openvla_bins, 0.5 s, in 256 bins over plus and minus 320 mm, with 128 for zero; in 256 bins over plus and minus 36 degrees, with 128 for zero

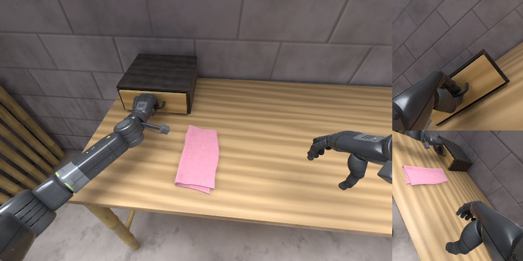R 313 92 452, 1 69 73, -39 -67 64, 73, tips 15 3 124, 21 90 125, 4 91 125, -12 91 122, -27 91 109. L -163 -94 766, 7 1 100, -8 100 0, 0, tips 15 -41 123, 21 -50 125, 5 -48 123, -12 -49 121, -28 -55 110. Base. Head 6 43. Camera 556, -1 -69 -73

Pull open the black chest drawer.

128 128 128 128 128 128 193 128 128 128 128 128 128 128 128 128 128 128 128 128 128 128 127 134 123 128 128 128 0 128 128 128 128 128 128 128 128 128 128 128 128 128 128 128 128 128 128 128 128
